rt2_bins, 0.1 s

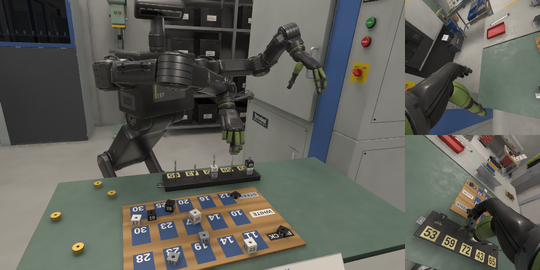R 399 51 137, 1 0 -100, 86 -52 1, 19, tips 15 29 124, 24 63 125, 6 63 125, -10 42 56, -22 42 51. L 501 331 335, 0 -1 -100, -100 0 0, 96, tips 15 12 123, 21 -106 124, 4 -106 125, -13 -107 122, -28 -104 102. Base. Camera 880 -625 480, -65 68 -34, 72 69 3

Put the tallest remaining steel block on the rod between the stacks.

0 128 128 127 128 128 128 244 128 128 128 128 128 128 128 128 128 128 128 128 128 128 128 128 128 128 128 128 128 0 128 128 128 128 128 128 128 128 128 128 128 128 128 128 128 128 128 128
